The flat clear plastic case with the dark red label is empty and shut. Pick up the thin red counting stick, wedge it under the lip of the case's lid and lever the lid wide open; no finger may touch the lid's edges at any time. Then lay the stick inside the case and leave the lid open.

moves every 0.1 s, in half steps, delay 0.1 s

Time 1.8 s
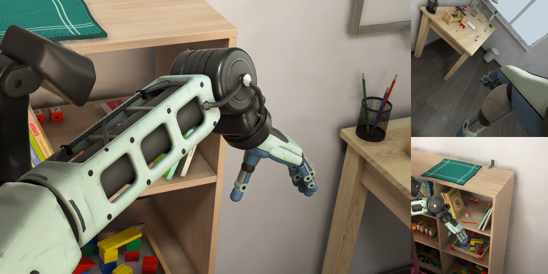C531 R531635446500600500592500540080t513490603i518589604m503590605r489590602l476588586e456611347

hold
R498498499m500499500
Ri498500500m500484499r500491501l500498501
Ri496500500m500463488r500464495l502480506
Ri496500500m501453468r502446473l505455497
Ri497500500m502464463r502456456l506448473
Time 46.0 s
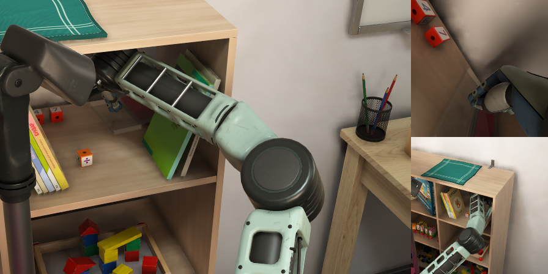C531 R464674571523594527455486588000t513537604i521539605m505538604r491536547l481535543e540645462

R502500494498496496500t500493500i501510501m500513502r500499503l500499503
Rt499488500i499511500m501517501r500497504l501498503
R501498496t499495500m500509500r500499504l501499504
R501498496498500499500t500488500i499511500m500510500
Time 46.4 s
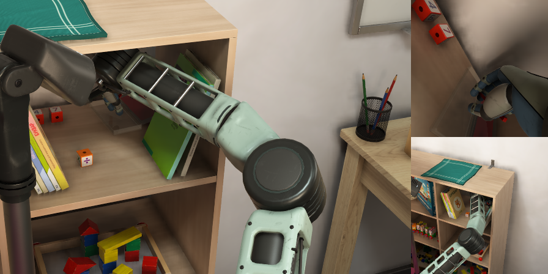C531 R464675570524593527453487587014t513526604i521551605m506554605r491534551l482533546e541645462

R501498496t500494501i500506501m499502501r500501503l500500503
R501500496498500499500t500488500i500513500m499509500r500500502
R501500496497500498500t500496500i499507500m500504500r500500502
Rt500490500i499511500m500510500
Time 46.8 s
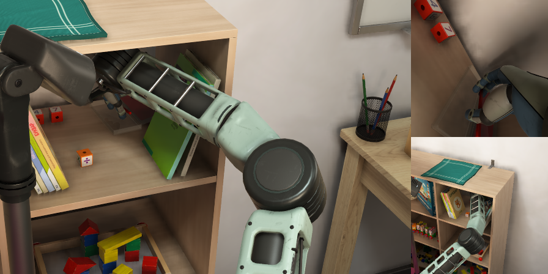C531 R465675570525593525452489587034t513516605i521562605m505563605r491534554l482533549e541645462

R501498496498502499500t500497500i499502500m500502500
R504500495498502499500t500490500i500510500m500510500
R501500496498502499500t500498500i500505500m501505500
R501500496t500491500i500513499m501513499
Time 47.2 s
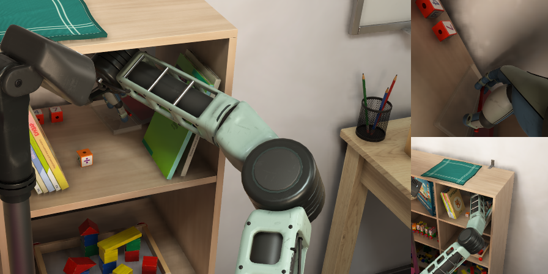C531 R466676569526594523453491588050t512508605i520571606m505571605r491534555l482533550e540645462

R501498496498500499500t500496500i499507499m501507500
R502498497498500499500t500491500i499512499m500511499
R500500497498502499500i499508499m500508499
Rt500496500
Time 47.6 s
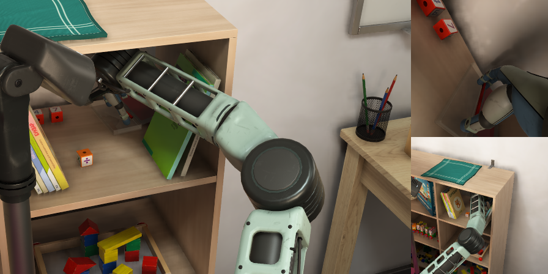C531 R466676569527594522454493588070t512500605i520583605m505583605r491534555l482533550e540645462

Rm501502500
Ri499499500m501499501
Ri499498501m501498501
Ri499497501m500497501
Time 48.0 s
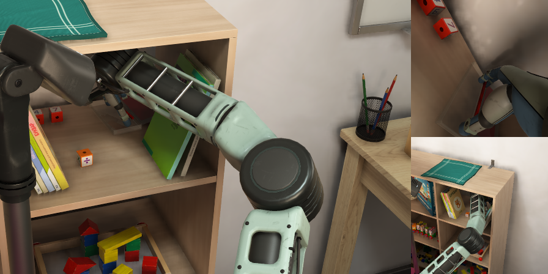C531 R466676569528594522454493589075t512498605i520586604m505586605r491534555l482533550e540645462

Ri499497501m500496501
Ri500497501
Ri500497500m501497500
Rm501497500
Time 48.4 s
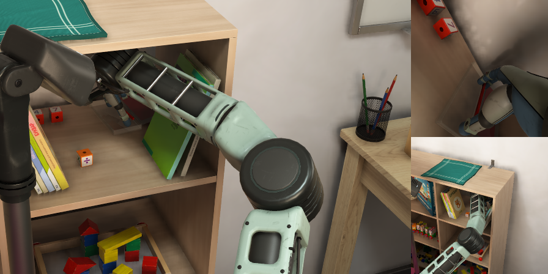C531 R466676569528594522454493589071t512498605i520582606m505582606r491534555l482533550e540645462

Ri499498500
hold
hold
hold
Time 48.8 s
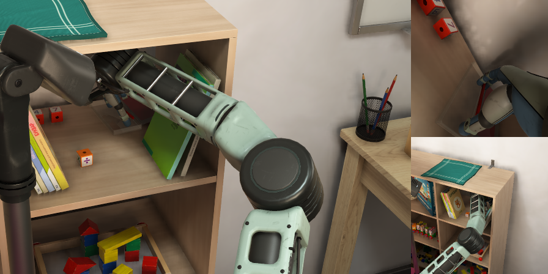C531 R466676569528594522454493589069t512498605i520580606m505580606r491534555l482533550e540645462

R497500498496502499500
R496504499491504498500
R494506501491504498500i500501500
R497506500491504498500m501500499
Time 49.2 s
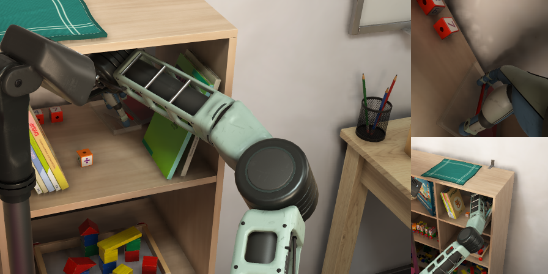C531 R465677569529594517456497590069t512498605i520580606m505580606r491534555l482533550e538645463

R498502499
hold
hold
Rt501500500m500500501
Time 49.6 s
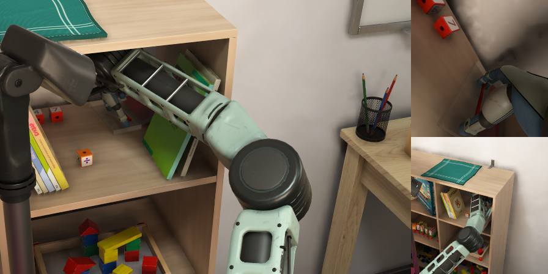C531 R465678569529595514457500590069t512498605i520581606m506580605r491534555l482533550e536647464

Rt517510501i500505499m500504501r500500501
Rt541532494i501518493m500516500r500501517l501499506
Rt548555479i502533482m499535491r497526542l497508527
Rt534572464i502532480m499539483r494570537l488539537
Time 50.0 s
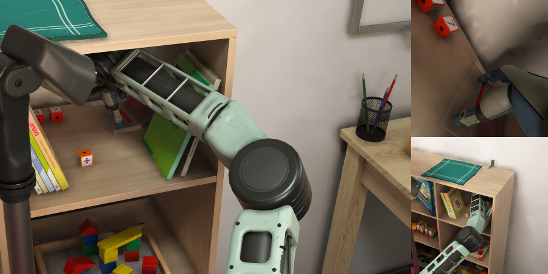C531 R466677569529595514457500590070t534508606i521591602m505591606r492533565l482532553e536646464

R496510499t502571458i501520486m499526486r494585509l483566518
Rt483544473i500508493m499512491r497565485l485561497
Rt489516489i500503496m499505496r499528482l492532489
Rt496501501i501498501m500493505r500505495l500507495
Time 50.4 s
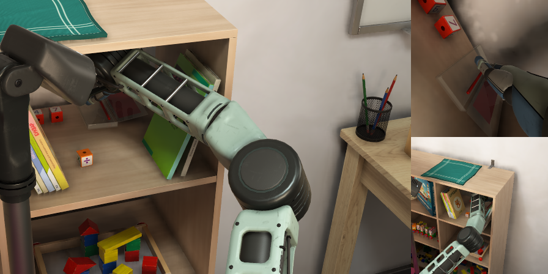C531 R465678569529595514457500590024t552584564i522618585m504624590r485618586l466596579e535647464

Rt496492510i502489509m500451516r501474516l502492506
Rt489487514i502483514m501415494r504429511l509459511
Rt480484513i501480514m501421459r506415476l514436489
Rt482488507m504455452r505439452l513445465
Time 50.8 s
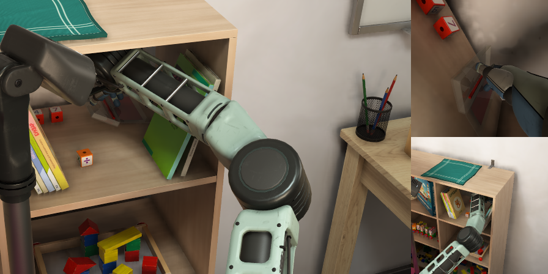C531 R465678569529595514457500590000t543576575i524606595m501559599r487572601l470573588e535646464

Ri500491504m502489470l510473459
Rt495498499i500496502m499499492
Rt499498501i500495502m500500495r500500495
Rr500501496l501501497
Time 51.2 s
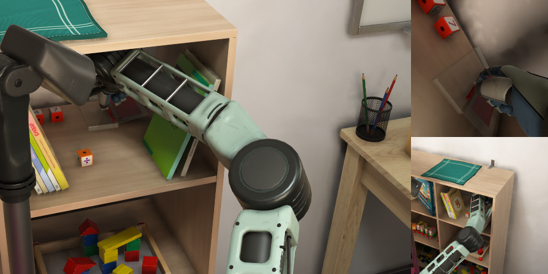C531 R465678569529595514457500590000t528567579i524596600m505533558r491531553l481531547e536647464

R488496493502504501500t500498501i500494502
R472494487502506504500t500499500i500494502e486500502
R461498483501508508500
R461506483503510512500i500501500
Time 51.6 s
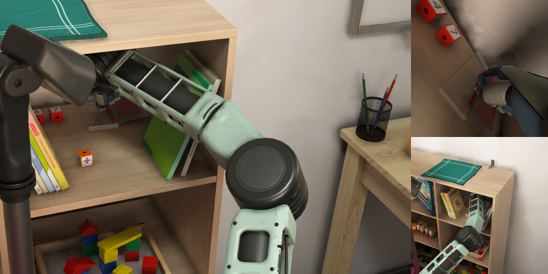C531 R461678568527595514460498592000t528565580i524590602m505534554r491532550l482532545e534646464

R471508485504508511500t499500500
R486510489504506505500
R498508493i500501500
R505502494
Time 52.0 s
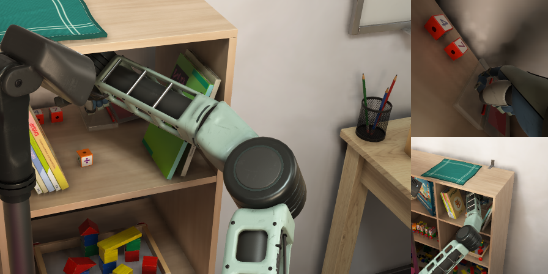C531 R456680566522596515465493594000t527566579i523593602m505534554r491532550l482532545e533646464

R514500491500500500500
R521500489i501499500
R525500487
R526500485i500497501
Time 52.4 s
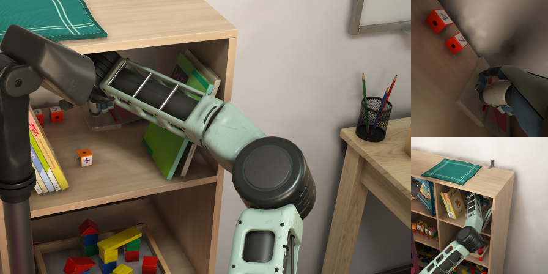C531 R459680564522596516465493593000t527566579i525595601m505534554r491532550l482532545e537645462

R525498487i500495502
R524498488
R518498489i499494502
R512500491i499494502
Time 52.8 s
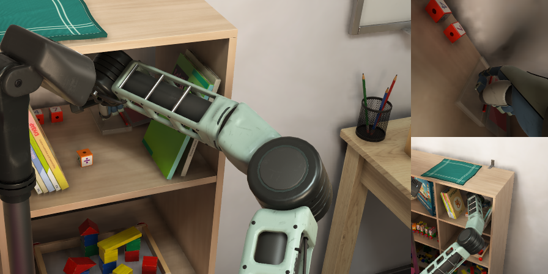C531 R465680562522596516465493593000t527566579i525595601m505534554r491532550l482532545e542643460

R505492494i499494502
R501484496i499494502
R497482498
Ri500501500
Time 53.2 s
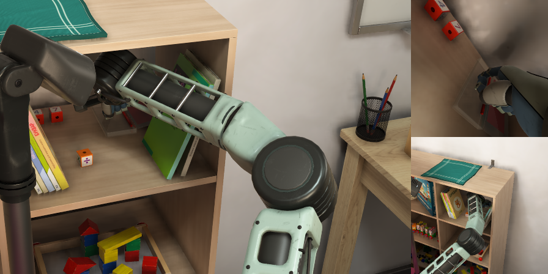C531 R466679561522596515465493594000t527566579i524589603m505534554r491532550l482532545e544642459

Ri500503499
R500498497
R500496497i500502499
R500486490509502504500
R499470479522506514500e533476473
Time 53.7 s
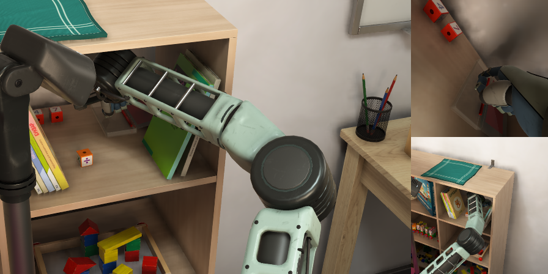C531 R466678561522596515465493594000t527566579i524592602m505534554r491532550l482532545e543641459

R500462457526508522500
R504464435525508524500
R508466413525508524500e560446425
R512472401522506524500e562450419
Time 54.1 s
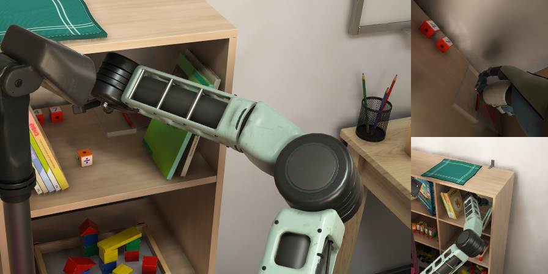C531 R466672553510595530472473592000t527566579i524592602m505534554r491532550l482532545e552633449

R519476396517504521500e561454416
R524476393511502516500e558460414
R529478396508500513500e559470416
R530480397508498513500e560478418
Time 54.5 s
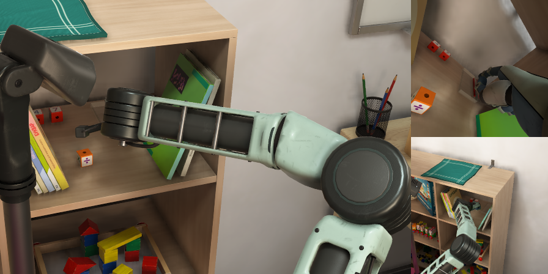C531 R469666532497590543480458588000t527566579i524592602m505534554r491532550l482532545e565623431

R533480397506500509500e556482417
R536480397505500504500e553486417
R535480398504500501500e552492419
R535480404504500501500e554502423
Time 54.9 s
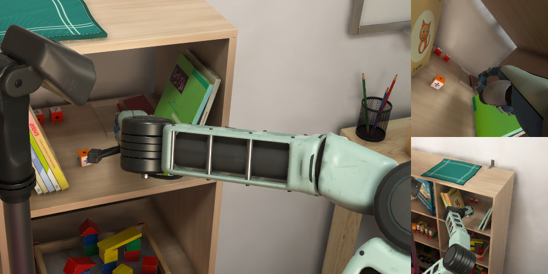C531 R476662510491588547483452586000t527566579i524592602m505534554r491532550l482532545e577619413

R526486429
R510494470
hold
hold
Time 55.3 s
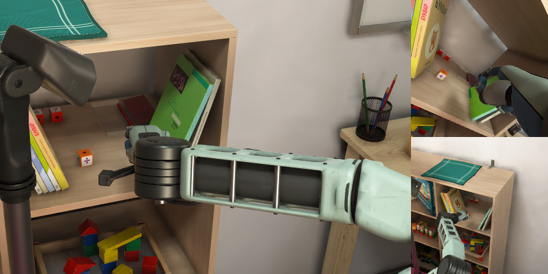C531 R482659495490587549483450585000t527566579i524592602m505534554r491532550l482532545e585620401

hold
hold
hold
R496500502
hold
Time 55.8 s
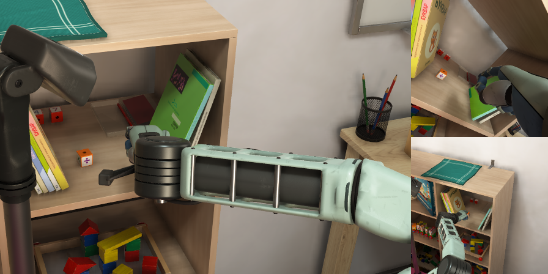C531 R482659496490587549483450585000t527566579i524592602m505534554r491532550l482532545e585620401

hold
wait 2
Rt500492509i499500501m500499505r500499501
Rt497472522i497499502m499503526r500497515l501496506
Rt491442526i495497502m499522545r499511541l500500527
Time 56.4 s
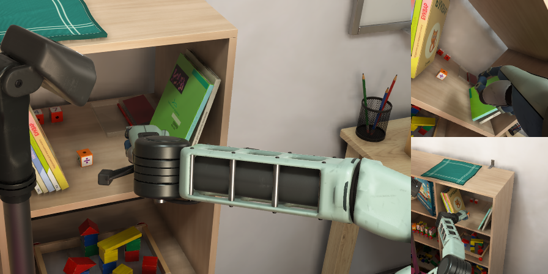C531 R482660496490587549483450585000t527564581i524592602m505534555r491531550l482532545e584619402

Rt488435516i495496502m499550544r498545551l497523544
Rt488450503r498560537l493555535
Rt492472496m499531507r499549513l492554515
Rm500517500l498532498
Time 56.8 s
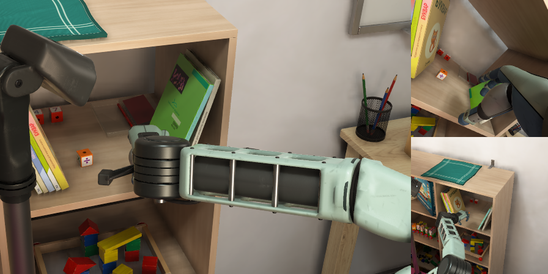C531 R482660496490587549483450585067t516501606i518590604m504573605r490565604l478550590e585619402

Rr500508498l501511496
Rm500506500l502506497
hold
Rl499505497
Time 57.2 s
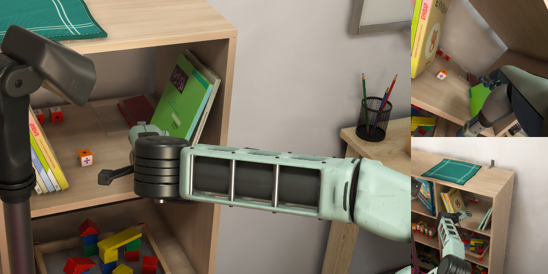C531 R482660496490587549483450585080t512490603i518589604m504589606r490589602l477583588e585619402

hold
hold
hold
hold
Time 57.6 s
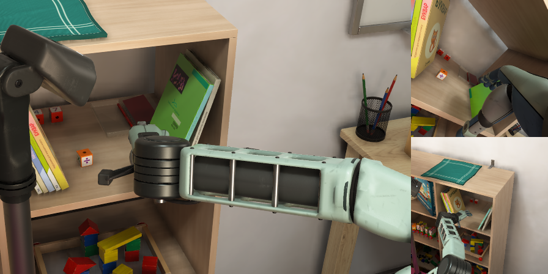C531 R482660496490587549483450585080t512489603i518589604m504589606r490590602l477585587e585619402

hold
hold
hold
hold
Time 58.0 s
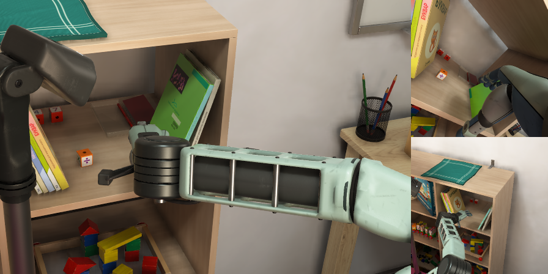C531 R482660496490587549483450585080t512489603i518589604m504589606r490590602l477585587e584619402

done
